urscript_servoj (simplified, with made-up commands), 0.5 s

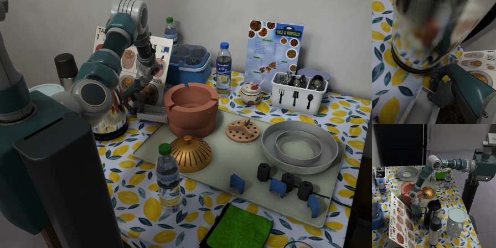R joints -49 123 -30 79 -141 -38 -118, 374 -567 43, -15 -3 -99, 90 41 -15, 25, tips 14 27 123, 24 63 124, 7 71 125, -10 43 56, -22 41 51. Torso joints 728. Base. Camera -560 183 845, 53 -60 -60, -77 -63 -4
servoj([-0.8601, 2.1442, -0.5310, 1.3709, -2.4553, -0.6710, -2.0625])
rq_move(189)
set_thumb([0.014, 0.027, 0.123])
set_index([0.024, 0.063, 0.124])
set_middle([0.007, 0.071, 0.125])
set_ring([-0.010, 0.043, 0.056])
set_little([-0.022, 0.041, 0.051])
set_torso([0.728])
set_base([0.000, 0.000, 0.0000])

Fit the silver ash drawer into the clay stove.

servoj([-0.8652, 2.1576, -0.5417, 1.3784, -2.4496, -0.6592, -2.0398])
rq_move(229)
set_thumb([0.017, 0.054, 0.114])
set_index([0.022, 0.056, 0.122])
set_middle([0.006, 0.051, 0.117])
set_ring([-0.010, 0.043, 0.055])
set_little([-0.021, 0.041, 0.051])
set_base([0.000, 0.000, -0.0003])
